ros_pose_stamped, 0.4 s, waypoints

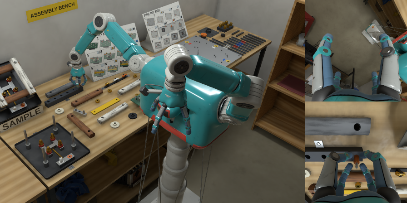R 110 -726 53, -1 0 -100, -71 71 0, 29, tips 0 -21 123, 21 0 123, 0 22 123, -21 0 123. L 433 237 576, 1 0 -100, 0 -100 0, 126, tips 0 73 123, 73 0 123, 0 -73 123, -73 0 123. Base. Camera 1054 687 1240, -60 -51 -62, -68 73 6
right_pose: {position: {x: 0.1103, y: -0.7260, z: 0.0530}, orientation: {x: 0.383, y: -0.924, z: 0.001, w: 0.004}}
right_gripper: {position: 0.0294}
right_thumb: {thumb_x: 0.0000, thumb_y: -0.0212, thumb_z: 0.1228}
right_index: {index_x: 0.0213, index_y: 0.0000, index_z: 0.1234}
right_middle: {middle_x: 0.0000, middle_y: 0.0216, middle_z: 0.1228}
right_ring: {ring_x: -0.0211, ring_y: 0.0000, ring_z: 0.1229}
left_pose: {position: {x: 0.4330, y: 0.2369, z: 0.5762}, orientation: {x: 1.000, y: 0.000, z: 0.003, w: 0.001}}
left_gripper: {position: 0.1261}
left_thumb: {thumb_x: 0.0000, thumb_y: 0.0727, thumb_z: 0.1231}
left_index: {index_x: 0.0728, index_y: 0.0000, index_z: 0.1231}
left_middle: {middle_x: 0.0000, middle_y: -0.0728, middle_z: 0.1231}
left_ring: {ring_x: -0.0728, ring_y: 0.0000, ring_z: 0.1231}
base: {forward: 0.0000, left: 0.0000, turn_left: 0.000}

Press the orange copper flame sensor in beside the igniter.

right_pose: {position: {x: 0.1096, y: -0.7258, z: 0.0495}, orientation: {x: 0.383, y: -0.924, z: 0.000, w: 0.004}}
right_gripper: {position: 0.0295}
right_thumb: {thumb_x: 0.0000, thumb_y: -0.0213, thumb_z: 0.1228}
right_index: {index_x: 0.0213, index_y: 0.0000, index_z: 0.1227}
right_middle: {middle_x: 0.0000, middle_y: 0.0215, middle_z: 0.1228}
right_ring: {ring_x: -0.0205, ring_y: 0.0000, ring_z: 0.1225}
left_pose: {position: {x: 0.4330, y: 0.2368, z: 0.5762}, orientation: {x: 1.000, y: 0.000, z: 0.002, w: 0.001}}
base: {forward: 0.0001, left: 0.0000, turn_left: 0.000}
